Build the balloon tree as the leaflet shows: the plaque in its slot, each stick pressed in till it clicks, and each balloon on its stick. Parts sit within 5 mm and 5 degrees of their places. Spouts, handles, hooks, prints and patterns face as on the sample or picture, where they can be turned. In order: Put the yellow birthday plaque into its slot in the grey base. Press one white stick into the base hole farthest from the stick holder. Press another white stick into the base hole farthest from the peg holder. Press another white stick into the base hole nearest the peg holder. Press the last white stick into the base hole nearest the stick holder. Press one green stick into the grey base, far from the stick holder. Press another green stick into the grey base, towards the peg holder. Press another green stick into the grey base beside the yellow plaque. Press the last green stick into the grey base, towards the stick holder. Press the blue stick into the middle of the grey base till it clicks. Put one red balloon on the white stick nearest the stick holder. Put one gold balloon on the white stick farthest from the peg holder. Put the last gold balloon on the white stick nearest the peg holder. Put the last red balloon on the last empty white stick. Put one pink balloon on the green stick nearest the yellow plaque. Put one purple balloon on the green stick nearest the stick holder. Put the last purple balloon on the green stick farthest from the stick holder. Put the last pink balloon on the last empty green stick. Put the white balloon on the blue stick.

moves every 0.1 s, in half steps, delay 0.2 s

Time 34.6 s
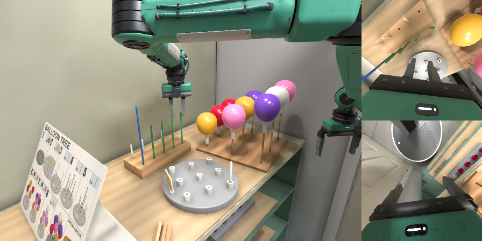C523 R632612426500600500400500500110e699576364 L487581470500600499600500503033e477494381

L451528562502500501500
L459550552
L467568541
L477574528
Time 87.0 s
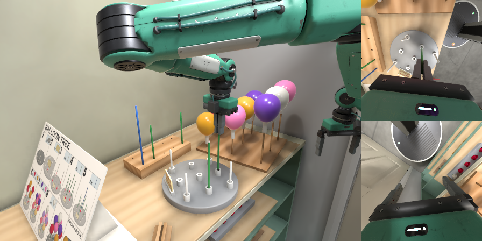C523 R632612426500600500400500500110e699576364 L528587428499600499566500425006e474503359

L503508499
L504510498
L502510497
L501508498
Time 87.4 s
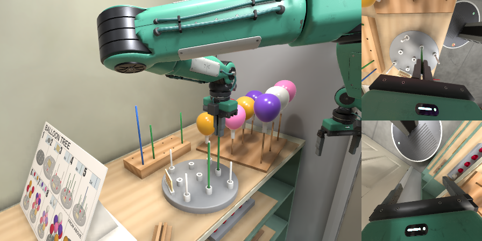C523 R632612426500600500400500500110e699576364 L528590428500600500566500425006e474504359

L502510497
L502512497
L502512497
L502512497
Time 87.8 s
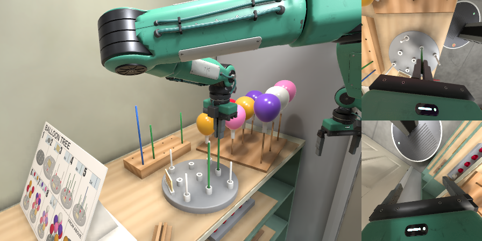C523 R632612426500600500400500500110e699576364 L528592428500600501566501425006e474505359

L502514497
L501514498
L501514498
L502518497
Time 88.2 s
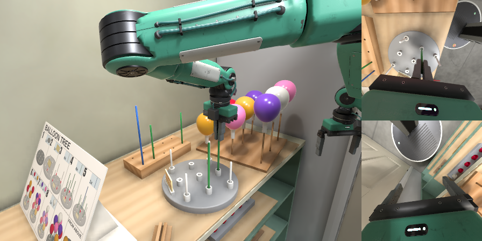C523 R632613426500600500400500500110e699576364 L528593428500600501566501425006e474506359

L501498498
L501498498
hold
hold
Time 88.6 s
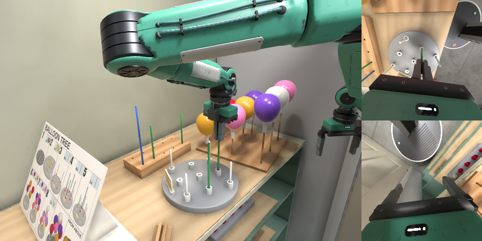C523 R632613426500600500400500500110e699576364 L528593428500600500566500425006e474506359

hold
L504498498499500502500
hold
L502496497
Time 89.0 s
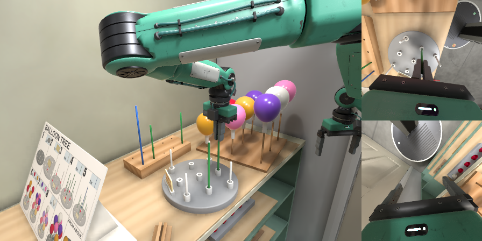C523 R632612426500600500400500500110e699576364 L528593428500600500566500425006e474506359

hold
hold
L504496498496500502500
hold
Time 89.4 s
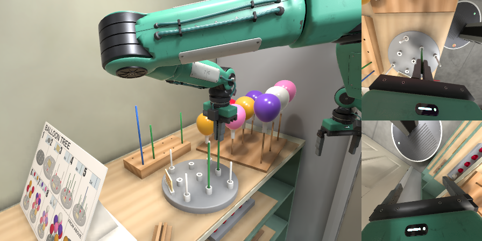C523 R632612426500600500400500500110e699576364 L528593428500600501566501425006e474506359

hold
L501496498497500501527
hold
hold
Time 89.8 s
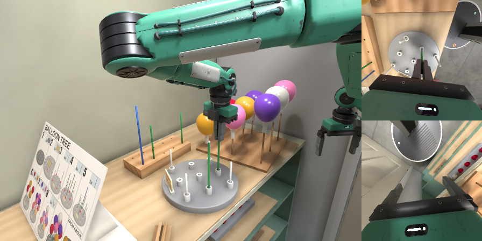C523 R632612426500600500400500500110e699576364 L528593428500600500566501425006e474506359

hold
hold
L503490499
L504480498
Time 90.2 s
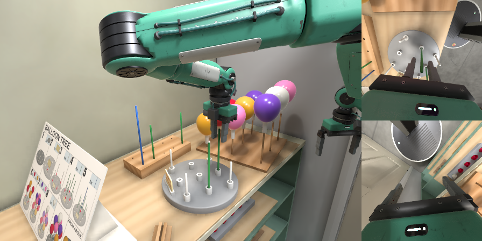C523 R632612426500600500400500500110e699576364 L528593428499600499566500425033e474506360

L503464499
L502448501
L498438508
L494436519
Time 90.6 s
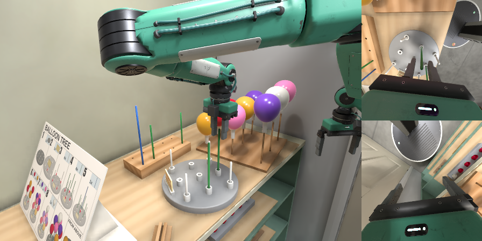C523 R632612426500600500400500500110e699576364 L528587428499600499566500425033e474503358

L484448537
L472462553e500476528
L462482570
L454498584
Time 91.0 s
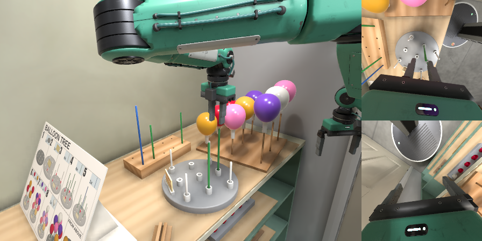C523 R632612426500600500400500500110e699576364 L525575434499600499566500425033e474498361

L448508590
L447510592
L449510593e512504560
L450510591503500499500e516502565
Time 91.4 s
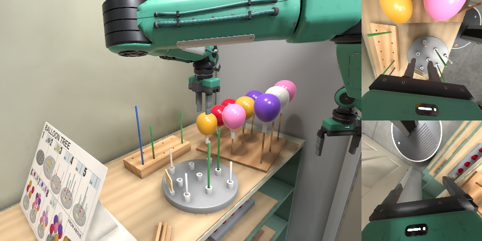C523 R632612426500600500400500500110e699576364 L514575453499600499566499425033e476498373

L449512589
L451516585
L460518574
L469518558
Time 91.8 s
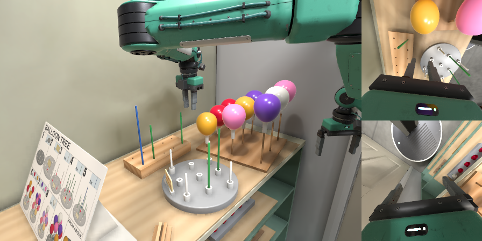C523 R632612426500600500400500500110e699576364 L502578473500600499566499425033e480500388

L479516536
L489510519
L497504510
L501502503
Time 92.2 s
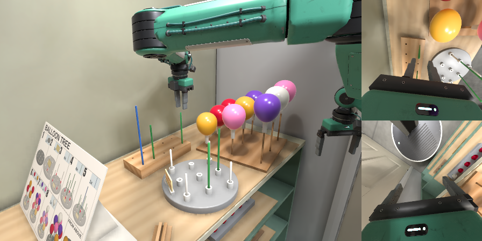C523 R632613426500600500400500500110e699576364 L495582484500600500566499425033e483503395

L502500501
hold
hold
L503506499
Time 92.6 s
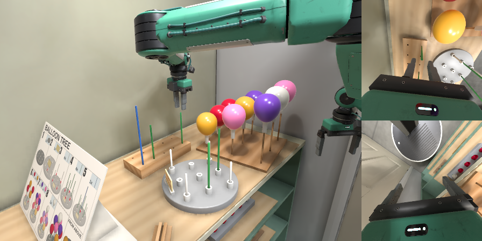C523 R632612426500600500400500500110e699576364 L495583486500600500566500425033e484503396

L503518499
L503534499
L504546500
L504548500
